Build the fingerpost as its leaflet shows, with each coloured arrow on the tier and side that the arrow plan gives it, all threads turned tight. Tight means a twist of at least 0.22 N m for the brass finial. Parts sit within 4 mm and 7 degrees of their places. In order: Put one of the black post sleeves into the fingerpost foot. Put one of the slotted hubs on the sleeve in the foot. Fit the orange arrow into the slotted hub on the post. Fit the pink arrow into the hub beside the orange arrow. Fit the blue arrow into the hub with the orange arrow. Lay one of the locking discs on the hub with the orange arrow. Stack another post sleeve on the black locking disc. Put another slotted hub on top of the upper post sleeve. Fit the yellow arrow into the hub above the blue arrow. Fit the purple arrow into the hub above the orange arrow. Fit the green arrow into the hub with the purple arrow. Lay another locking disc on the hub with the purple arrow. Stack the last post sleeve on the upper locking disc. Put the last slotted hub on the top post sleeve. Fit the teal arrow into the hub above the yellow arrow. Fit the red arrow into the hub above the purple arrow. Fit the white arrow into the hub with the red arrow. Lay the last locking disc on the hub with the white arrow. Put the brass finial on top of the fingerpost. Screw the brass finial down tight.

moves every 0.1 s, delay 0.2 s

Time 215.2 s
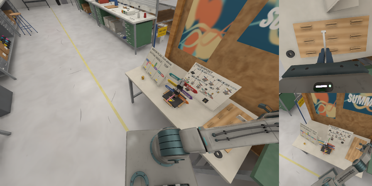C553 R694667307494598516583496556005e621574273

R487486502500464499500
R487486503501464499500
R487485503501464500500
R487485502501465500500
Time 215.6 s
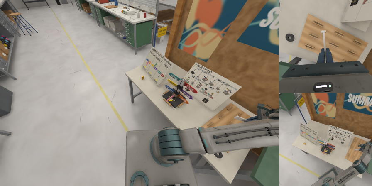C553 R688661308488599511544495590005e620572271

R487486502501465499500
R488486502501465499500
R488485502501464499500e496491496
R488486502501464500500e496492495
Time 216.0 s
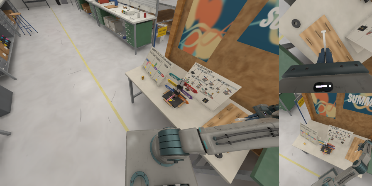C553 R683656309484599506501494600005e617568270

R488485502501464500500e495491496
R488485503501465500500
R488486503501465500500
R488486503501465500500
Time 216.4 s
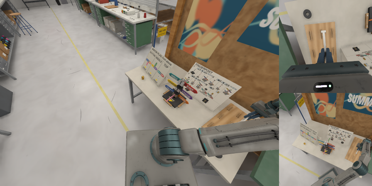C553 R678651309484599499450493587005e615564269

R488485502501464500500
R489485502501464501500e493491493
R489485502501465501500
R489486503501465501500
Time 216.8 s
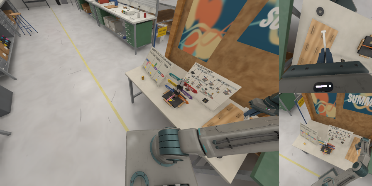C553 R673644311488599492411493545005e612559268

R489485503501464501500
R488486503501464501500
R489486503501465501500e493491491
R489485503501465501500e493492490
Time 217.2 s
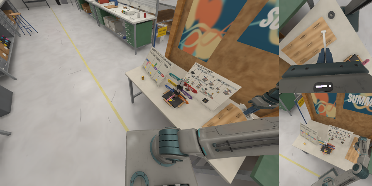C553 R668638312492599487401491494005e609555265

R489485503501464501500e492492490
R489486503501464501500e492492491
R489486504500465501500e492492491
R489486503500465501500
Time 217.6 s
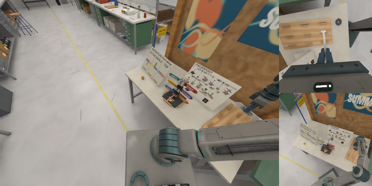C553 R664632313498599485417490445005e605551261

R489485504500464502500
R488484504500464501500
R487483505500465501500
R484480505500466501500e490493488
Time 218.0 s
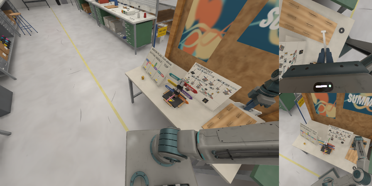C553 R660627314503599485449489415005e602548258

R481476506500471501500
R479475506500479501500
R485483505500488500500
hold
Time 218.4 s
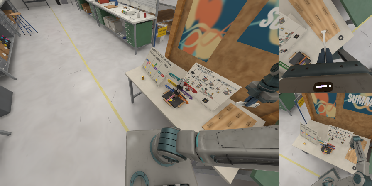C553 R653617317509599488501488401005e597544253

hold
hold
hold
B506500503
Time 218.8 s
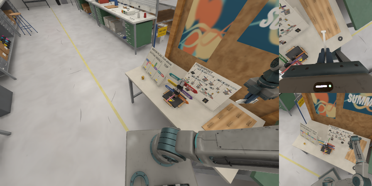C553 R649613318510599489512488401005e594542253

B518500510
B531501519
R499500504499500500500 B542501527
B552502532
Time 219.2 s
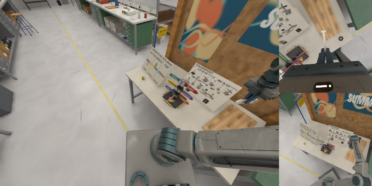C553 R649613318510599489512488401005e594542254

B559502535
R499500502 B564502538
B567502539
B567503540
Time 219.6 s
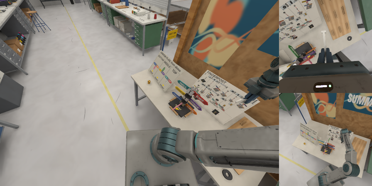C553 R649613318510599489512488401005e594542253

B563502539
B557502534
B549502528
B540501524
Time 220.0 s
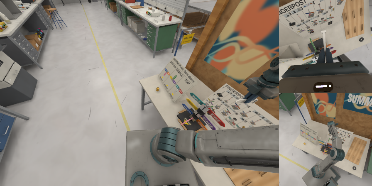C553 R649613318510599489512487402005e594542257

B528501515
R501499497 B515500507
hold
hold
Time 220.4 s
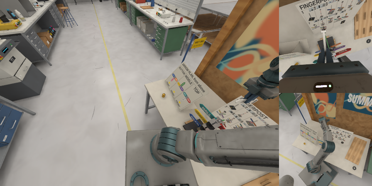C553 R649613318510599488512487402005e594542252

hold
hold
hold
hold
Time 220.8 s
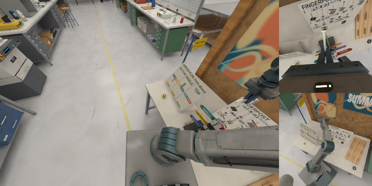C553 R649613318510599489512488401005e594542253

B499500501
B491500510
B477499526
B461498546
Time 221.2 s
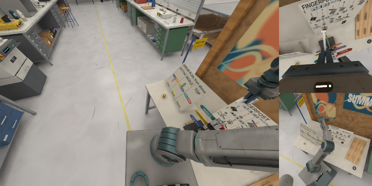C553 R649613318510599489512487401005e594542253

R499499498 B450497559
B445497564
R500500501 B445497563
R500500501 B452497555
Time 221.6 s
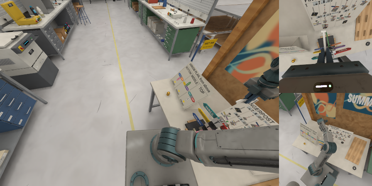C553 R649613318510599488512487402005e594542251

B464498541
R500500501 B481499520
hold
R501500501
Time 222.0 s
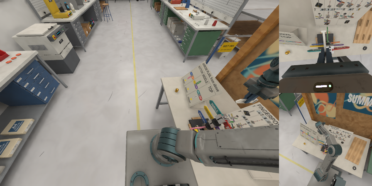C553 R649613319510599489512488401005e594542253

hold
R500500499
hold
hold
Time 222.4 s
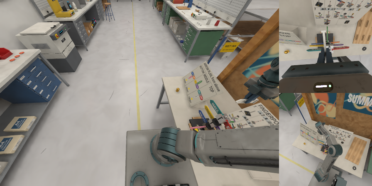C553 R649613318510599489512487402005e594542253

hold
hold
R481509494
R462518488500501500500
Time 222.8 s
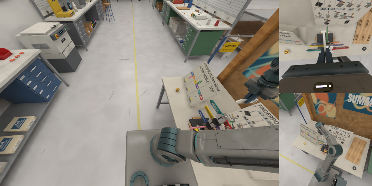C553 R649613318510599489512487401005e594542253

R447524483500502500500
R442527482499502501500e469483487
R442530481499502502500
R446531482499502502500
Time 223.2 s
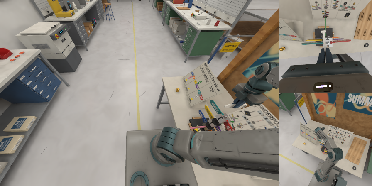C553 R633621313510599488510487401005e586536249

R467530486500502501500
R490528491
R502518496
hold
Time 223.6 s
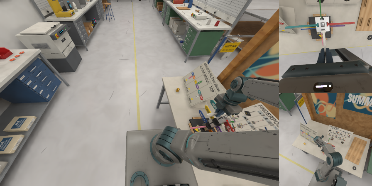C553 R615634306509599487508486401005e576531246

hold
R500499500
hold
hold
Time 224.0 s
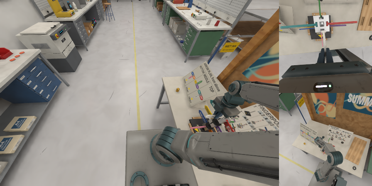C553 R615637306508599487508487401005e578532246

hold
hold
hold
hold
hold
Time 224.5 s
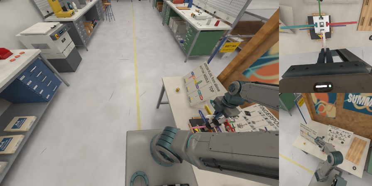C553 R616637306508599487508487401005e578532246

R502501502
R504502503500499500500
R504503502
R502504500500499500500
R501504500
R500503501
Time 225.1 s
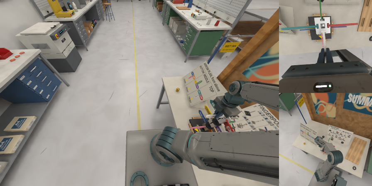C553 R617638307508599487509486401005e579533247

R501502502
R502501502
R502500502
R501501502
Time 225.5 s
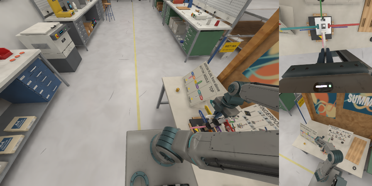C553 R617639307508599487509487401005e581534247

R499502501
R498503500502500499500
R498504499504500498500
R498505498505500497500
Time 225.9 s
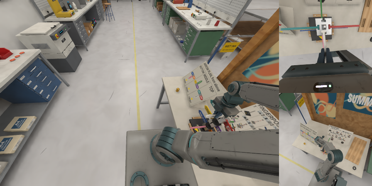C553 R618639308509599487509486401005e581534248

hold
hold
hold
R500504500504501497500
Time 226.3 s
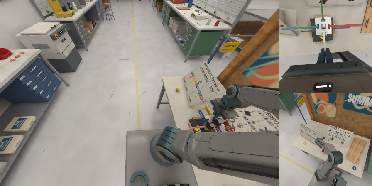C553 R617641307513599492508491401005e578533247

R499508499507502494500
R499510499507502493500
R499510500505501495500
R499511500
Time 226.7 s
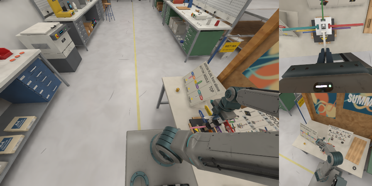C553 R617642307515599495507494400005e576531246

R500511500
R500509500
R500507500
hold
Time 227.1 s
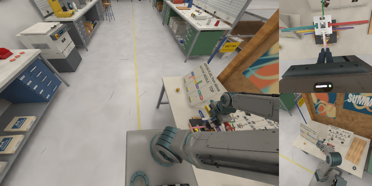C553 R617647307521598501506500400005e575531248

hold
hold
R500500500500500500525
hold
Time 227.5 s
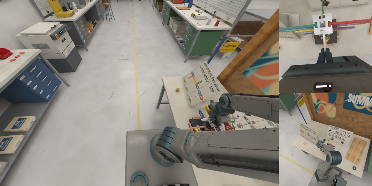C553 R617649307521598501506500400005e577531248

hold
hold
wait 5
R494481497e481493491
R491466490500501499503e464488483
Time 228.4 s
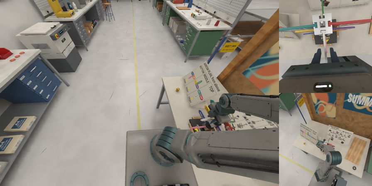C553 R617649307521598501506500400030e577531248

R501475470500506498500e465490480
R517498453500511497506e477496484
R525515443500520495500e485495499
R522522440499527493505e491493514
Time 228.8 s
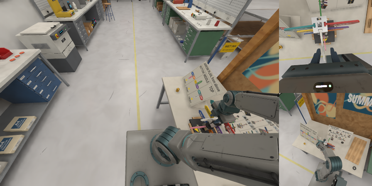C553 R615640304522598501504500400033e566528243

R515524440497531492500e499495519
R512525439496532492506e509501512
R510525437495533492500e518506500
R507525436494533492505e526512488
